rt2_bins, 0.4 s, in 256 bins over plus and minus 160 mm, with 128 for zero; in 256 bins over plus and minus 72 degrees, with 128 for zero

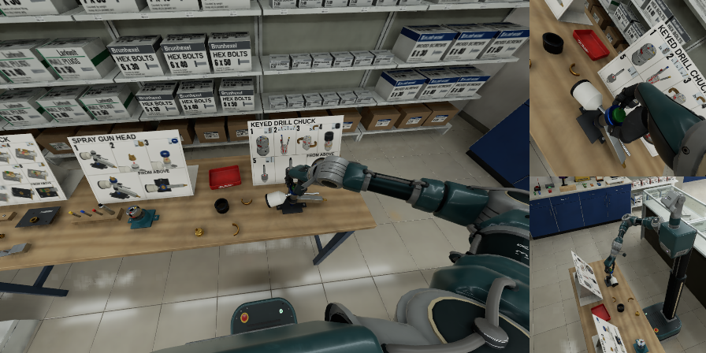R 485 -184 144, -1 -1 -100, 91 42 -1, 37, tips 13 21 124, 24 73 125, 5 74 125, -10 41 57, -22 41 51. Base. Head -8 52. Camera 126 -17 710, 61 -8 -79, -14 -99 0

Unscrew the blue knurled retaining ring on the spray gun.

0 129 127 127 128 128 179 196 128 126 129 128 130 129 128 129 128 128 130 127 128 128 128 128 128 128 128 128
